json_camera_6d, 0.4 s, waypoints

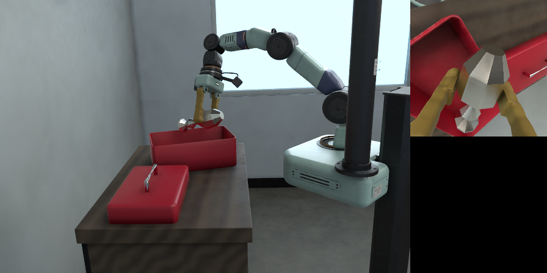R 1 -48 1066, -12 98 -12, -56 -17 -81, 52. Camera 391, -5 -96 -28
{"arm": {"position": [0.001, -0.048, 1.066], "rotation": [0.820, 0.033, -0.572, -0.559, -0.170, -0.811], "gripper": 0.052}}

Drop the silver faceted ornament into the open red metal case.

{"arm": {"position": [-0.009, 0.012, 1.108], "rotation": [0.898, 0.145, -0.416, -0.427, 0.051, -0.903], "gripper": 0.042}}
